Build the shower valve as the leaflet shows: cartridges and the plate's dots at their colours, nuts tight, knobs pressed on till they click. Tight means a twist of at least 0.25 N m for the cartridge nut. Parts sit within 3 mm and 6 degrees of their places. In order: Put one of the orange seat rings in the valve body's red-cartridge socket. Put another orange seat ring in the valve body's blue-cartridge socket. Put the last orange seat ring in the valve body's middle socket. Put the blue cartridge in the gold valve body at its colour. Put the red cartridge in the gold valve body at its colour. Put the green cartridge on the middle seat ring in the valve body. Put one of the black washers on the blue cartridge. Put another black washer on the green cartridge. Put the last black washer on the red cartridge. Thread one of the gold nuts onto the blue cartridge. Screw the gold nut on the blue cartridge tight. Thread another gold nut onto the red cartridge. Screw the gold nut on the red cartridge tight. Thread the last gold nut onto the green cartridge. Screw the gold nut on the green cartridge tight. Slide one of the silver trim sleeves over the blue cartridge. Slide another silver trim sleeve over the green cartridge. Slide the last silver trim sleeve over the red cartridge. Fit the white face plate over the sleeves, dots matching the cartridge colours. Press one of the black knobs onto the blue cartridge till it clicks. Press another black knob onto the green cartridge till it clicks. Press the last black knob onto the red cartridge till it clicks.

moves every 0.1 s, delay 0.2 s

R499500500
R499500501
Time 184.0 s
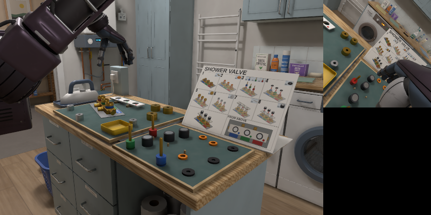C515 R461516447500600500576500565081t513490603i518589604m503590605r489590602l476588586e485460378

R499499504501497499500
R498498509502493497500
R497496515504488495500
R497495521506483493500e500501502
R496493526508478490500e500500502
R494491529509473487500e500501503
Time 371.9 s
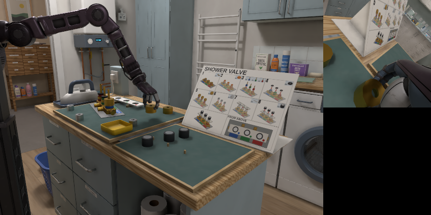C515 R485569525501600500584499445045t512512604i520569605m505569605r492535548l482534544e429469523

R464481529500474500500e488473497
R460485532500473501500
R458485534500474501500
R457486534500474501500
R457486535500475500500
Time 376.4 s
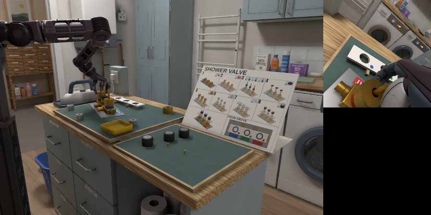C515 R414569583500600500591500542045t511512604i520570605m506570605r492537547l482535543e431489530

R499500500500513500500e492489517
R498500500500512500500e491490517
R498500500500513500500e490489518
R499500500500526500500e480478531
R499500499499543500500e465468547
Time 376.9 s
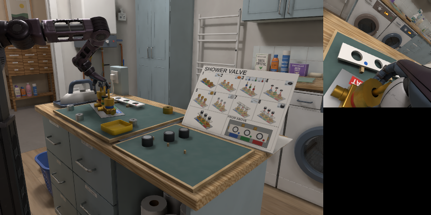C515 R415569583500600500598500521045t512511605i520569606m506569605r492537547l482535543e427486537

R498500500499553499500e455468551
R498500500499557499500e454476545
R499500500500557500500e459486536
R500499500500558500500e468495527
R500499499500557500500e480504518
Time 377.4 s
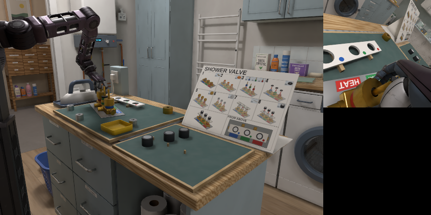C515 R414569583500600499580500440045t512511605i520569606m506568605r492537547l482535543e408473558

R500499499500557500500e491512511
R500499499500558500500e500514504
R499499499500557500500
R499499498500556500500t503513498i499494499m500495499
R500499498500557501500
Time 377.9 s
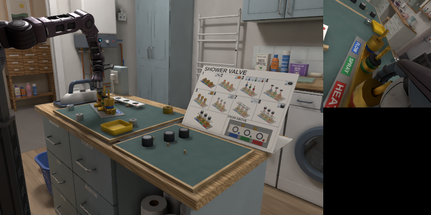C515 R414569584500600500494500400045t512511605i520569606m506568605r492537547l482535543e404478563

R500499497500557501500
R499499497500557500500
R499499497500556500500
R499499497500557501500
R499499497500557501500
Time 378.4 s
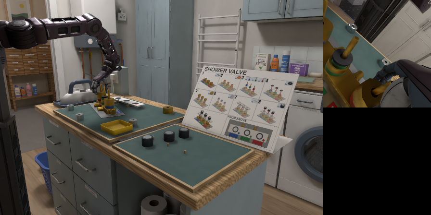C515 R414569584501600500413501450045t512510604i520569605m506568605r492537547l482535543e416481553

R498499497500557501500
R497499497500557500500
R497498497500557500500
R497498498500557500500
R496499498501555501500t504512499i499496500m499496499
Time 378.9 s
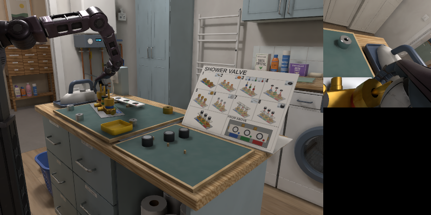C515 R415569584500600500415501553045t511510604i520569605m506568605r492537547l482535543e425474536

R496499497500539500500t502505500i500498500m500498500
R496500497500518500500t500499500i500501500m500501500
Rt500497500i500503500m501503500
Rt500495500i500504500m500504500
Rt501494500i500506500m500506500r500498502l500500502
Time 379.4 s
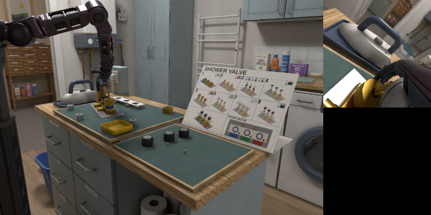C515 R415569584500600500448500585050t511508604i520571605m506571605r492537547l482535543e428471527

Ri500504500m500504500r500499502l500499502
Ri500502500m500502500r500498505l500498505
Rt501500500r500499503l500499503
Rr500498504
R499500500500498500500l500500501
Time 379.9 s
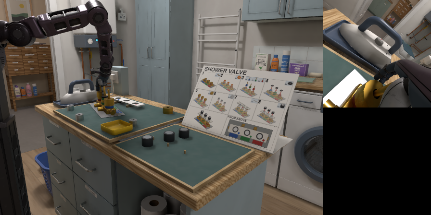C515 R414569583500600500447500585059t512503604i520575605m506575605r492534551l482533547e428471527

R499500500500482500500r500499502l500500501
R498500500500461500500r500501503l501500503
R498500500500447500500r500500501l501500502
R499500500500444500500r500500501e492519528
R500500499500444500500r500500501
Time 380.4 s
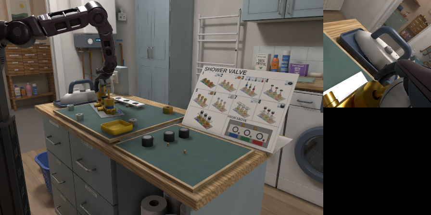C515 R414570584500600500416500554059t512504604i520575605m506575605r492534555l482533549e426473535

R499499498499444500500
R499499498499443500500
R499499499500443500500
R498500500500443500500
R498500500500443500500
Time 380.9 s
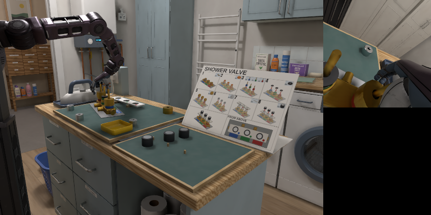C515 R415570583500600500408500460059t512504604i520575605m506575605r492534556l482533550e419482549

R498499499500444500500e467494533
R498499499500443500500
R498499499500443500500
R499499499500443500500
R500498499500443500500
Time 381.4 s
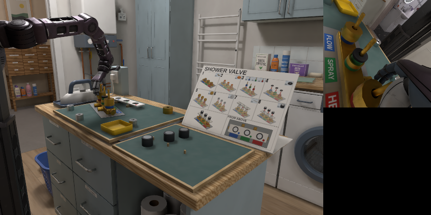C515 R414570584500600500483500402059t512504604i520575605m506575605r492534556l482533550e405479562

R500499499501444500500
R499499499501444500500e491480499
R499499499500444500500e502485493
R500499499500444499500e508487489
R500499499501443500500e512489486
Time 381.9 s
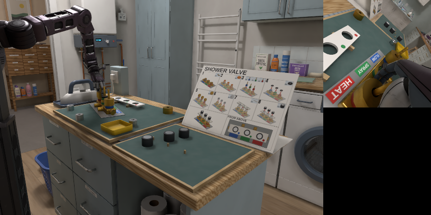C515 R414570583499600499572500431059t512504604i520575605m506575605r492534556l482533550e400470563

R499499500501443500500
R499499500501444500500
R499499500501444500500
R499499500500444500500
R499500499500446500500
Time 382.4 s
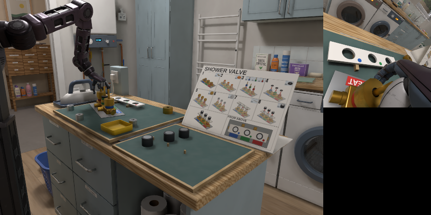C515 R414570584499600500597501523059t512504604i520575605m506575605r492534556l482533550e405464556

R500499499501448500500e535503463
R500500499501460500500t500512500i500488500m500488500e537509460
R500500500501478500500e527510471
Rt500502500i500496500m500495500
R498500500t500501500i500501500m500501500r500500499
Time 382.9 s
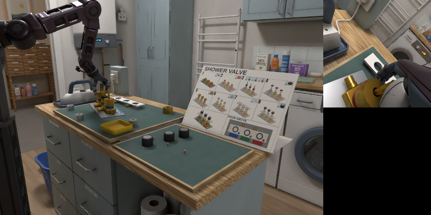C515 R414570583500600499557501582047t513510605i520570606m506570606r492534556l482533550e419465541

Rt500507500i500499500m500499499r500500498l500500498
Rt501510499i500497500m500497499r500500497
hold
Rt501510499i499492500m500491499r500500498l501500498
Rt500510499r500500498
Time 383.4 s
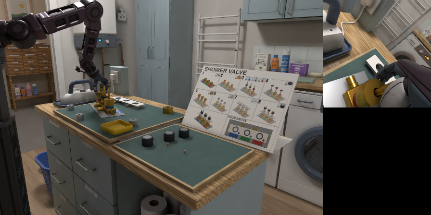C515 R414570583500600500556501583046t513512604i520570606m505571605r492533552l483533547e419465541

Ri499492499r500500498l500500498
Rt500511499r500500498l500500498
Ri500494499r500500498
hold
R499499500501512500500r500501498l500501498e504508498
R499500500500533500500e505516502
R499500499500549500500
R499500499499556499500e493517521
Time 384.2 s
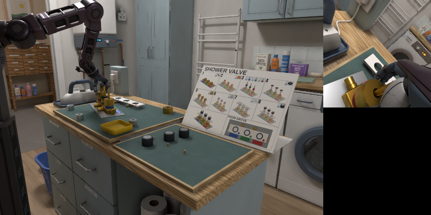C515 R414570584499600500571500570046t512511605i521569605m506570605r492534549l482534544e420468541

R500499498499557499500t501512499r499501499l500501499e483510529
R499499498499558499500e472499535
R499499498500557500500e469496533
R499500498500557500500e471499529
R499499498500557500500e475502524
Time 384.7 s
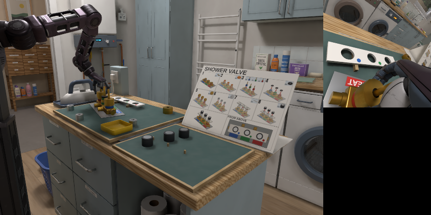C515 R414570584500600500598500481046t513511605i521569605m506569605r491535547l482535543e411472554

R499499498500558500500t501513498i498495500m499494499r500501499e480506519
R498499498500558500500e486509514
R498499497500557500500e492512510
R498499498500557500500e500515505
R498499498500557501500e504514501
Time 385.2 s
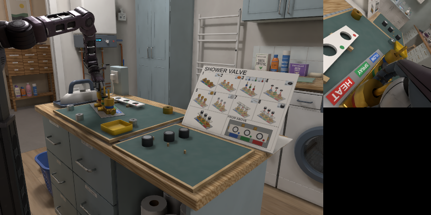C515 R415570584500600500538500408046t514510605i520569605m505569605r492536547l482535542e402475563

R498499498500557501500
R498499498500557500500t498513498m500495499
R498499498500557500500
R498499498501557500500
R498499498501557500500
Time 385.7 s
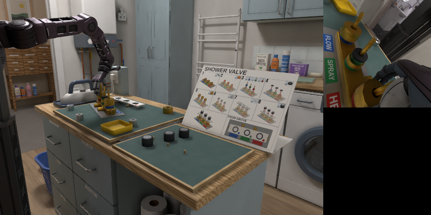C515 R415570584501600499444500417046t513510604i520568605m505568605r492536547l482535542e409481560

R497499498500557501500
R497499499500557501500
R497498499501557500500
R497498499501557500500
R497499500500556500500t502514499
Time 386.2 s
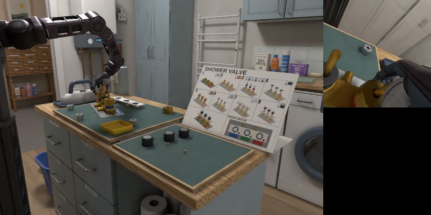C515 R415570583500600500400500501046t511510604i520568605m505568605r492536547l482535542e422478544

R497499500500557500500
R498498501500556500500
R498498499500545500500t501507500i500498500m500498500
R498499499500524500500t499500500i500501500m500501500
R498499499500507499500t500498500i500502500m500502500
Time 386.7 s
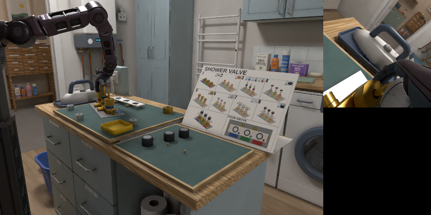C515 R414570583499600500446500584046t511510605i520568606m505569606r492536547l482535542e427471530

R499500500t500495500i500504500m500504500
Rt501494500i500506500m500506500r500500501l500499501
Rr500498505l500499502
Rt501498500m500502500r500499504l500498505
Rr500499503l500499504
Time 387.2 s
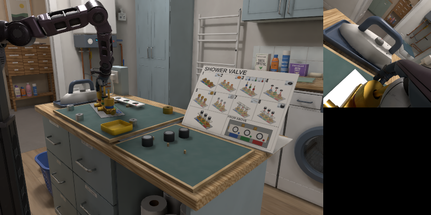C515 R414570583500600500447500585058t511504605i520574606m505575606r492535548l482534543e428471528

Rr500500502
Rt501500500
R499500500500488500500r500500502l501500501
R499500501501467500500
R499500500500450500500r500500502l500500501
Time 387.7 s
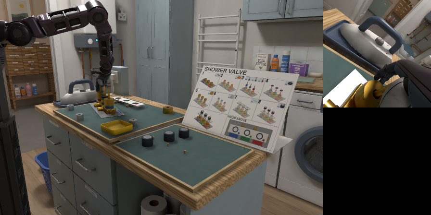C515 R414570583500600500443500582059t512503605i520575605m505575606r492534552l482533547e427471529

R499500499500444500500l500500501e490516530
R499500499499443500500r500500502l500500501
R499499499500443500500l500500501
R499499499500443500500l500500501
R499499499500443500500e479515534
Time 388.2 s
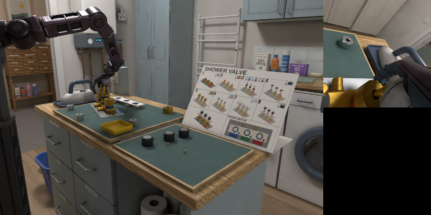C515 R414570584500600500400500504059t513503605i520575605m505575606r492534555l482533549e423478543

R498500499500443500500
R497500500500443500500
R498499499500443500500
R498499499500443500500e471493525
R499499499500443500500e469486522
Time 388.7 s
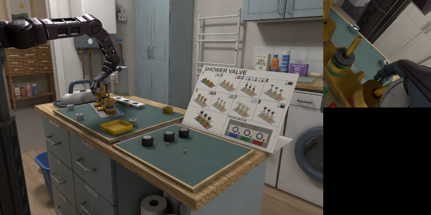C515 R414570584500600500441500419059t513503605i520575605m505575606r492534555l482533550e411482558

R499499499500444499500
R499498499500443499500
R499499499500443500500
R500499499500444500500e494483498
R500499499500443500500e507486490
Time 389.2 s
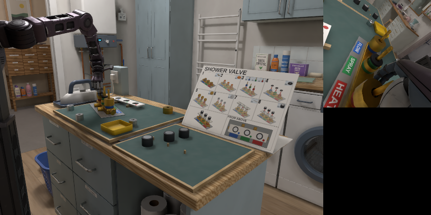C515 R414570583500600500535500406059t513503605i520575605m505575606r492534555l482533550e399473565

R500499499501444500500e513487486
R499499500501444500500e511488487
R499499500501443500500e514490485
R499499500500444500500
R499500499501444500500
